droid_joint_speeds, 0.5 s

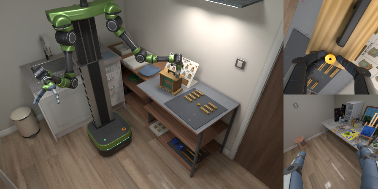R joints 56 10 132 57 -94 77, 473 -558 498, 71 -50 -50, -57 -82 0, 126, tips 0 -75 146, 12 74 147, -12 74 147. L joints 38 33 65 -38 -89 -103, 503 640 209, 1 -1 -100, -47 88 -1, 27, tips 0 23 145, 12 -21 146, -12 -22 147. Torso joints 781. Base. Camera 1652 -628 1331, -64 45 -63, 60 80 -4

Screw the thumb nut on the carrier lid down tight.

[0.00, 0.00, 0.00, 0.00, 0.00, 0.00, 0.00, 0.000, 0.000, 0.000, 0.000, 0.000, 0.000, 0.000, 0.000, 0.000, 0.01, 0.17, -0.29, 0.05, -0.30, 0.57, 0.76, 0.000, 0.004, 0.000, 0.000, -0.002, 0.000, 0.000, 0.000, 0.000, 0.000, 0.000, 0.000, 0.000]
